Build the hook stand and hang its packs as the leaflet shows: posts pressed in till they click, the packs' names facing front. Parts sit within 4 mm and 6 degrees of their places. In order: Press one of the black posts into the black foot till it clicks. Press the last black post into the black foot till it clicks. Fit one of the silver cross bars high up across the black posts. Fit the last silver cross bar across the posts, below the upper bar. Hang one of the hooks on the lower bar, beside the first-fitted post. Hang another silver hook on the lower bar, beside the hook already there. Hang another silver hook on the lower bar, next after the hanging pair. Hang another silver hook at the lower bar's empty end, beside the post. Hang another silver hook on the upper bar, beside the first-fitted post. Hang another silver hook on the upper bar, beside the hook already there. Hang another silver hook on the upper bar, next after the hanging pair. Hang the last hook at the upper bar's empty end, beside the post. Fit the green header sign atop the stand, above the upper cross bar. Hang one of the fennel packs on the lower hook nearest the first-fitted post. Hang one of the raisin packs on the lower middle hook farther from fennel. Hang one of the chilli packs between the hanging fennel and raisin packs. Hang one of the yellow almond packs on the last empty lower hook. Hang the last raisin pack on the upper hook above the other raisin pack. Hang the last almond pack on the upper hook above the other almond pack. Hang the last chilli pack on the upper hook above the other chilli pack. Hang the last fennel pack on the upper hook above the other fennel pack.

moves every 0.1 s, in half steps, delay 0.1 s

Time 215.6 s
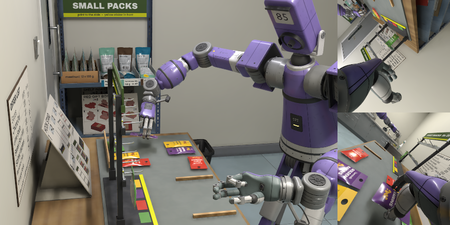C518 R478664681483596479498478402063t515507625i524585625m506585625r490540563e541585738 L535622474419489443558489419040t515481625i524426625m507426625r490460566e639608533

R526486378484516521500
R527484380487512522500
R527486384491508522500
R524486394497506520500
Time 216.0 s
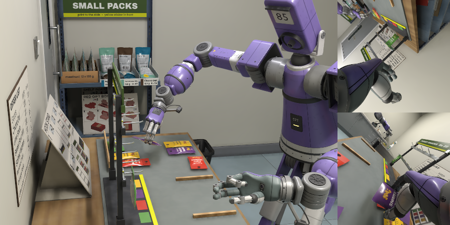C518 R482661656467590472490467406063t515507625i524585625m506585625r490540563e541585738 L535622474419489443558489419040t515481625i524426625m507426625r490460566e639608533

R522486401499502520500
R519484410500500519500
R521482405503498520500
R525482398506498523500
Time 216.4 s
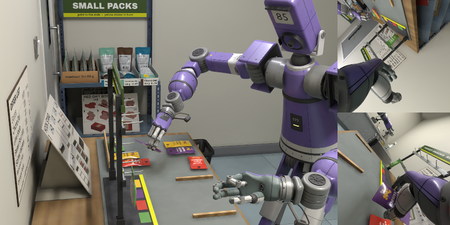C518 R486658636454584472492465407063t515507625i524585625m506585625r490540563e536592732 L535622474419489443558489419040t515481625i524426625m507426625r490460566e639608533

R528482388509494526500e452532430
R531480380515490531500
R531476378520488533500
R532480382527486533500
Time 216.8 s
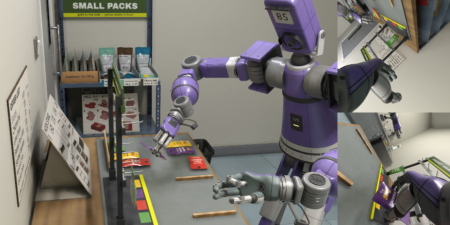C518 R491654613440576476502471404063t515507625i524585625m506585625r490540563e526598718 L535622474419489443558489419040t515481625i524426625m507426625r490460566e639608533

R525482391527484533500
R517484400527484533500
R495492425519490529500
R472500451511494524500
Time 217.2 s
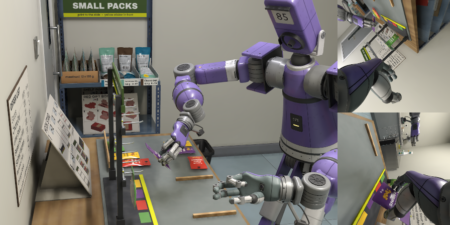C518 R495650590425564482517493402063t515507625i524585625m506585625r490540563e517602694 L535622474419489443558489419040t515481625i524426625m507426625r490460566e639608533

R461506476502496518500e497502473
R464506489498498513500
R480504497
hold
